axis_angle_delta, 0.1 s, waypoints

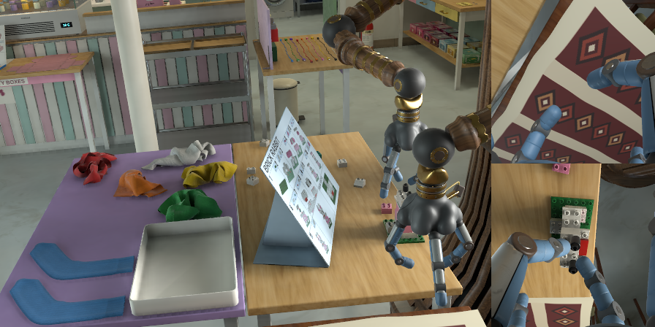R 367 295 168, 1 0 -100, -69 72 0, 17, tips 0 -19 178, 128 0 172, 1 18 177, -118 0 176. L 451 706 158, 0 0 -100, -99 15 0, 53, tips 0 36 166, 146 0 158, 0 -36 166, -146 0 158. Base. Camera 858 1739 909, -2 -91 -41, -99 6 -8

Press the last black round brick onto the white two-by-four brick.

right position: 0.0 0.1 0.2; rotation: -0.90 0.42 -0.09 0.2; gripper: 1.9; thumb: 0.0 -0.1 0.1; index: 1.5 0.0 -1.2; middle: -0.1 0.2 0.1; ring: -1.7 0.0 -1.0
left position: 0.0 0.0 0.0; gripper: 5.3; thumb: 0.0 0.0 0.0; index: 0.0 0.0 0.0; middle: 0.0 0.0 -0.1; ring: 0.0 0.0 0.1
base: 0.0 0.0 0.0
